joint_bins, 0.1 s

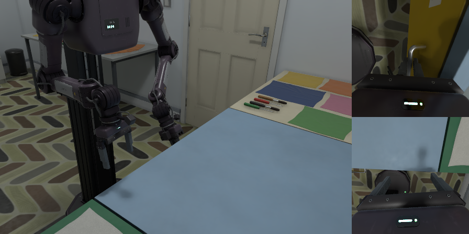R joints -24 -3 5 123 -6 -89 -7, 356 -238 877, 16 0 -99, 13 -99 2, 110. L joints -2 36 -68 90 27 -42 142, 331 144 691, 53 0 -85, 85 -1 53, 15. Torso joints 831. Base. Camera 984 -766 1425, -53 72 -45, 80 60 2

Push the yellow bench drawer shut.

128 128 128 128 128 128 128 255 128 128 129 128 127 128 128 34 128 128 128 128
